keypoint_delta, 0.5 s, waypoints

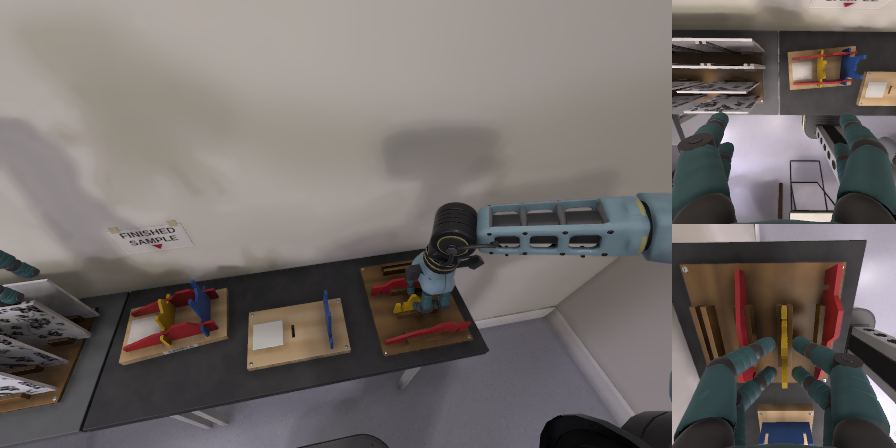R 188 555 289, 0 100 1, 17 1 -99, 17, tips 19 -17 131, 19 16 131, -19 16 131, -19 -16 131. L -473 315 172, 0 100 0, 99 0 17, 112, tips 19 66 131, 19 -66 131, -19 -66 131, -19 66 131. Base. Head -10 48. Camera 631, 0 74 67, 100 0 0

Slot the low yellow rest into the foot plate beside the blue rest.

R500502501502500485498499509t500506500i500494500m500496500r500507500 L500500500500500500500500500 B500500500
